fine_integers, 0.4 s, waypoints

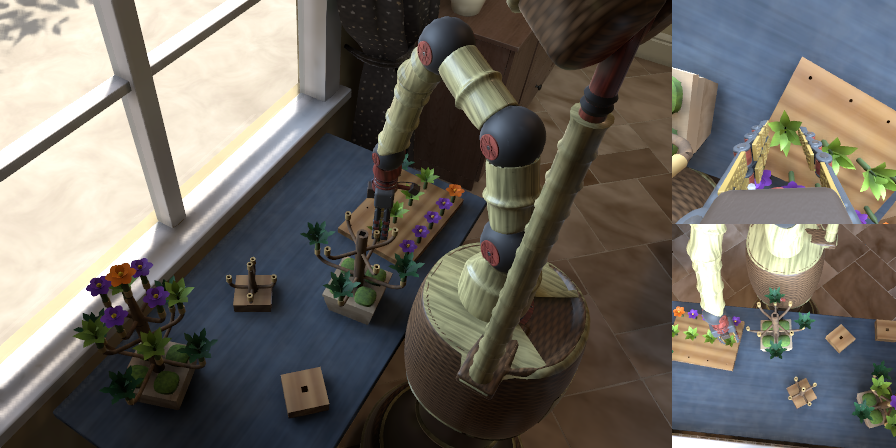R 427 -194 88, -1 0 -100, 48 -88 -1, 46. Base. Camera -83 839 1390, 36 -56 -75, -82 -56 3
42663,-19435,8803,-30390,-7788,87,4569,0,0,0

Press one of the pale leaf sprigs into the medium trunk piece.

45824,-15056,23444,-30153,-8587,132,4174,2,5,0
